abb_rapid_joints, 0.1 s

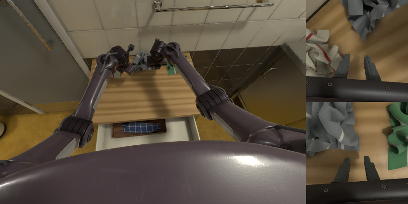R joints 45 4 -28 52 -37 -67 60, 692 -87 179, 37 0 -93, 0 -100 0, 29. L joints 35 4 -23 68 -29 -75 8, 670 95 195, 41 1 -91, -60 -75 -28, 30. Torso joints 768. Base. Camera 122 -7 785, 47 -5 -88, -11 -99 0
T_ROB_R: MoveAbsJ [45.2,3.6,-27.8,52.1,-37.4,-67.2,59.8], vmax, fine, tool0;
T_ROB_R: g_MoveTo 28.8;
T_ROB_L: MoveAbsJ [35.4,4.0,-23.0,67.6,-28.5,-74.5,8.0], vmax, fine, tool0;
T_ROB_L: g_MoveTo 29.5;
Set_torso [768.4];
Set_base [0.0,0.0,0.0];

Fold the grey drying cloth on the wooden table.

T_ROB_R: MoveAbsJ [47.5,2.4,-29.5,47.3,-34.9,-64.7,58.3], vmax, fine, tool0;
T_ROB_L: MoveAbsJ [35.9,2.6,-21.9,65.5,-24.6,-74.5,11.5], vmax, fine, tool0;
